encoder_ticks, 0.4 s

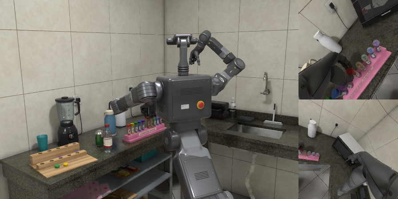R joints 126 63 -72 102 -88 106 -142, 392 -330 539, 0 0 -100, 100 0 0, 96, tips 15 -12 123, 21 106 124, 4 106 125, -13 107 122, -28 104 102. L joints 65 17 -75 97 30 -92 77, 508 7 138, 0 0 -100, -99 -10 0, 20, tips 15 -29 124, 24 -63 126, 6 -63 125, -9 -41 58, -22 -41 52. Torso joints 330. Base. Camera -1383 804 681, 90 -39 -19, -40 -92 -1
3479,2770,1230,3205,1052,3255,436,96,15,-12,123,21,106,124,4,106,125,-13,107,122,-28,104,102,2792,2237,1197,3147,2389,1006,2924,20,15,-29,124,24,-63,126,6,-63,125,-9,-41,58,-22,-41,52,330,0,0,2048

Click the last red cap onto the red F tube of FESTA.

3479,2770,1230,3205,1052,3255,436,96,15,-12,123,21,106,124,4,106,125,-13,107,122,-28,104,102,2786,2248,1188,3150,2387,1040,2892,5,16,-34,124,23,-59,125,6,-61,125,-10,-42,58,-22,-41,53,330,0,0,2048
